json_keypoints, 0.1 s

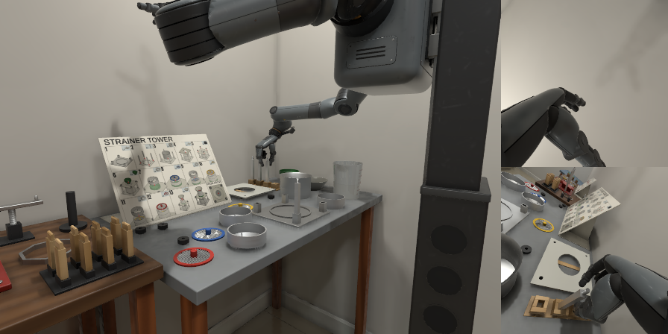R 634 -351 121, -1 0 -100, 47 88 -1, 16, tips 17 24 124, 25 69 125, 6 44 75, -13 41 66. L 653 231 631, 81 59 4, -59 81 -8, 96, tips 17 13 122, 29 -106 123, 6 -107 125, -18 -107 121. Base. Camera -131 775 312, 60 -79 -15, -80 -60 0
{"right": {"points": [634.9, -350.5, 241.3, 625.3, -366.6, 121.4, 642.1, -334.9, 121.2], "thumb": [16.8, 23.9, 123.7], "index": [25.5, 68.6, 124.7], "middle": [5.6, 43.9, 74.8], "ring": [-13.2, 40.7, 66.2]}, "left": {"points": [555.8, 160.4, 626.3, 618.7, 277.9, 627.0, 686.6, 184.3, 635.7], "thumb": [16.9, 12.6, 122.0], "index": [29.1, -106.0, 123.5], "middle": [5.6, -106.9, 124.6], "ring": [-18.0, -107.0, 121.0]}, "base": [0.0, 0.0, 0.000]}

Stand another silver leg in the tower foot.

{"right": {"points": [634.2, -350.6, 240.5, 624.7, -367.0, 120.6, 641.4, -335.3, 120.3], "thumb": [16.9, 23.6, 123.7], "index": [25.4, 68.3, 124.7], "middle": [5.6, 43.7, 74.7], "ring": [-13.3, 40.7, 66.0]}, "left": {"points": [555.7, 160.6, 626.3, 618.6, 278.1, 627.0, 686.5, 184.5, 635.7]}}
